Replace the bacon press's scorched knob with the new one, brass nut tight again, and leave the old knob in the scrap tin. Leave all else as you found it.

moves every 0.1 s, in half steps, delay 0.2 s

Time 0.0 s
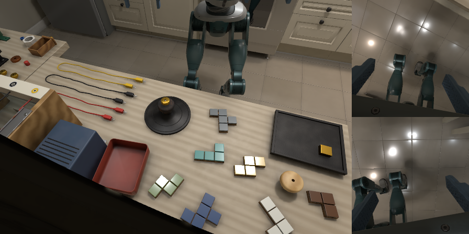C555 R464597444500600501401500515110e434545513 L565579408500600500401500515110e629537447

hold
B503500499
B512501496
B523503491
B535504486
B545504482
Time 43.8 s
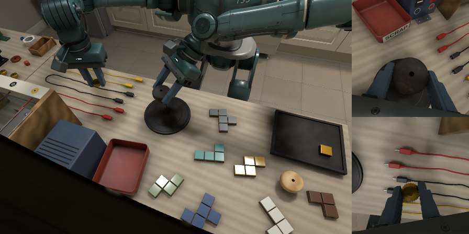C555 R434612359499600500400499498025e414578428 L481611344441574468452500588052e585552345

L439514409
L439516407500496500500
L437516408
L437516410498496500500
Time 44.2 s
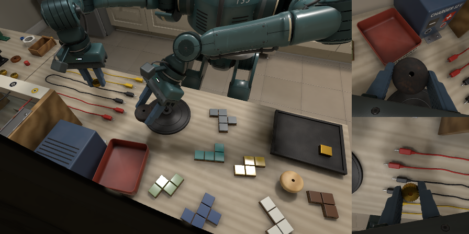C555 R434612359499600500400499498025e414578428 L469613326442575467451500587052e577558344

L439524411
L445530419498496502500
R498500500500500498500 L463534442500496502500
L480534469
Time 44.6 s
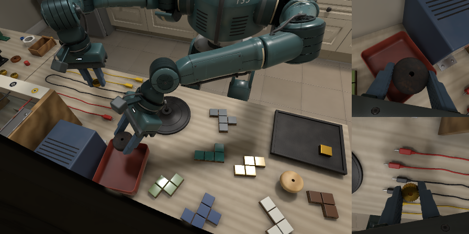C555 R434612359499600500400499498025e414578428 L456617307443575466449500586052e562570345

L491520488
hold
L500500500
hold
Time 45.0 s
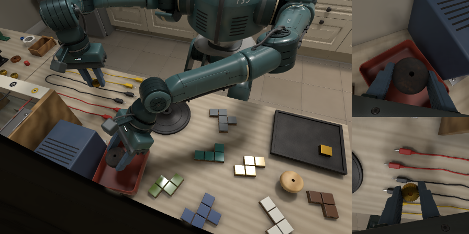C555 R433612359500600500400500498025e414578428 L452622301443574465448500585052e554578347

L500502500
L502516500
L502534500
L502550502
L502556502
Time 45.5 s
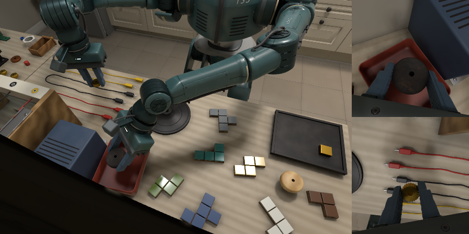C555 R433612359500600500400500498025e414578428 L452624301443574465448500585052e554579347

L502544500
L502526500
L502512502
hold
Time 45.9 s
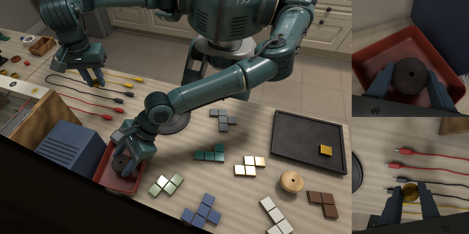C555 R433612359500600500400500498025e414578428 L452633301442574465448500585052e554584346

hold
L500502498500500500500
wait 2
L500502500
L500500500
hold
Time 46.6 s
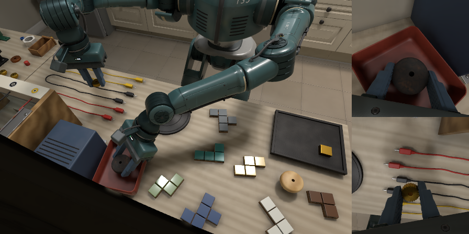C555 R433612359500600500400500498025e414579428 L452633301442573465448500585052e555584346

hold
hold
hold
L500500500500500500514
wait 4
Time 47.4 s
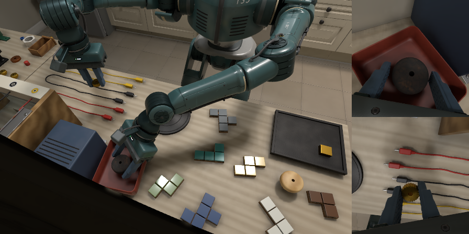C555 R433612359500600500400500498025e414578428 L452633301442573464448500585066e555584346

hold
L502482502502500498500
L504462504
L508438506500500498500
L516428505500498498500
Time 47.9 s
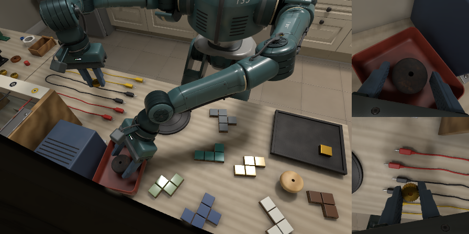C555 R433612359500600500400500498025e414578428 L453631301443574465448500585066e555583346

L542436500502496498500
L572458496502494498500
L598480492502492498500
L610494494504490496500
